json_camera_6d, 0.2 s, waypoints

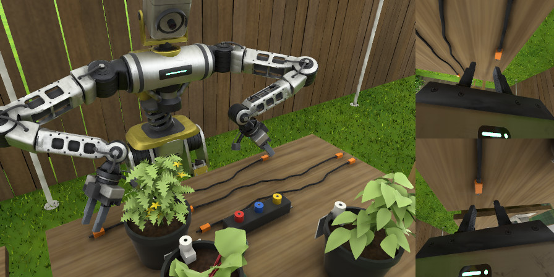R -316 232 817, -33 94 -1, 79 27 -55, 40. L 223 41 1116, 57 58 59, -39 -44 81, 40. Base. Camera 668, -1 -86 -51
{"right": {"position": [-0.316, 0.232, 0.817], "rotation": [0.517, 0.189, 0.835, 0.791, 0.267, -0.551], "gripper": 0.040}, "left": {"position": [0.223, 0.041, 1.116], "rotation": [-0.727, 0.686, 0.024, -0.388, -0.440, 0.810], "gripper": 0.040}, "base": [0.000, 0.000, 0.000]}

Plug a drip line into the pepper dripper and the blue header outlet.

{"right": {"position": [-0.308, 0.216, 0.825], "rotation": [0.609, 0.216, 0.764, 0.673, 0.370, -0.641], "gripper": 0.040}, "left": {"position": [0.217, 0.027, 1.139], "rotation": [-0.636, 0.771, -0.037, -0.548, -0.417, 0.725], "gripper": 0.040}, "base": [0.000, 0.000, 0.000]}
